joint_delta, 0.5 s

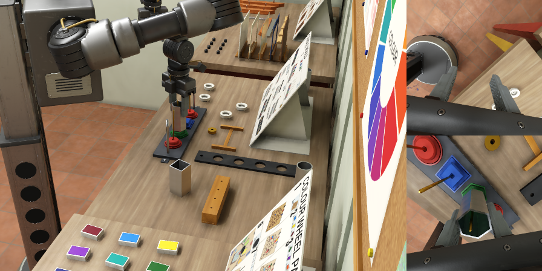R joints 105 5 -113 125 -64 1 -3, 375 -63 102, 0 0 -100, 49 -87 0, 43. L joints 125 62 -122 134 -79 11 69, 380 389 182, 1 0 -100, 100 0 1, 56. Torso joints 739. Base. Camera 64 -1429 860, 24 82 -52, 96 -27 2

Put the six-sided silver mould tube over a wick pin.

R479496488491502477493490 L500500500499500500499500 B500500500
